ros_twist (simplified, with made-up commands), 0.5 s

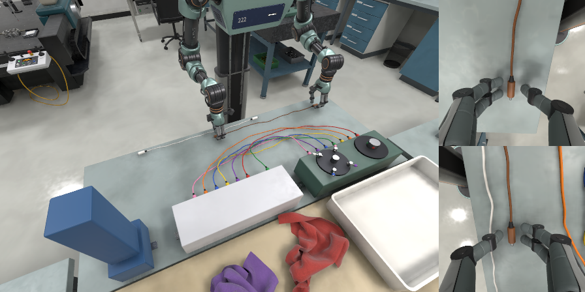R 277 -255 872, 0 0 -100, 100 3 0, 28, tips 0 -23 145, 12 22 147, -12 22 147. L 279 330 872, -1 0 -100, -100 1 1, 28, tips 0 23 145, 12 -22 146, -12 -22 146. Base. Camera 913 -483 1571, -61 22 -76, 38 93 -3

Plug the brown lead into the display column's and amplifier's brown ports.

right_twist: {linear: {x: 0.001, y: 0.000, z: -0.012}, angular: {x: 0.00, y: 0.00, z: 0.00}}
right_gripper: {position: 0.026}
right_thumb: {thumb_x: 0.000, thumb_y: 0.005, thumb_z: 0.000}
right_index: {index_x: 0.000, index_y: -0.007, index_z: -0.001}
right_middle: {middle_x: 0.000, middle_y: -0.005, middle_z: 0.000}
left_twist: {linear: {x: 0.000, y: 0.000, z: -0.011}, angular: {x: 0.00, y: 0.00, z: 0.00}}
left_gripper: {position: 0.026}
left_thumb: {thumb_x: 0.000, thumb_y: -0.004, thumb_z: 0.001}
left_index: {index_x: 0.000, index_y: 0.006, index_z: 0.001}
left_middle: {middle_x: 0.000, middle_y: 0.003, middle_z: 0.001}
cmd_vel: {linear: {x: 0.000, y: 0.000}, angular: {z: 0.000}}
